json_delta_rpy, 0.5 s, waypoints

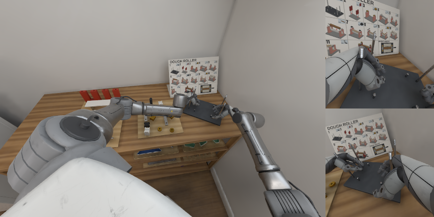R 742 77 84, -17 69 -70, 98 21 -2, 52, tips 13 18 134, 25 88 135, 6 84 136, -11 84 132. L 791 215 69, 44 -57 -69, -80 -60 -1, 5, tips 16 -31 131, 25 -51 135, 7 -53 135, -11 -52 132. Base. Head 36 47. Camera 125 49 690, 55 40 -73, 59 -81 0

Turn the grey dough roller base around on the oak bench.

{"right": {"position": {"x": -27.8, "y": 10.1, "z": -1.7}, "rotation": {"roll": -0.3, "pitch": -2.0, "yaw": -7.0}, "grip": 0.36, "thumb": {"thumb_x": 0.1, "thumb_y": -0.1, "thumb_z": 0.0}, "index": {"index_x": 0.2, "index_y": -8.7, "index_z": 0.3}, "middle": {"middle_x": 0.0, "middle_y": 0.1, "middle_z": 0.0}, "ring": {"ring_x": 0.0, "ring_y": -0.2, "ring_z": 0.0}}, "left": {"position": {"x": 7.4, "y": 1.8, "z": -0.1}, "rotation": {"roll": 0.3, "pitch": 1.2, "yaw": -3.8}, "grip": 0.00, "thumb": {"thumb_x": 6.2, "thumb_y": -29.5, "thumb_z": -11.3}, "index": {"index_x": -5.1, "index_y": 16.6, "index_z": -7.8}, "middle": {"middle_x": -0.7, "middle_y": 8.4, "middle_z": -4.5}, "ring": {"ring_x": 0.0, "ring_y": 0.5, "ring_z": -0.1}}, "base": {"forward": 0.1, "left": -0.1, "turn_left": 0.0}, "head": {"pan": -0.1, "tilt": 0.0}}
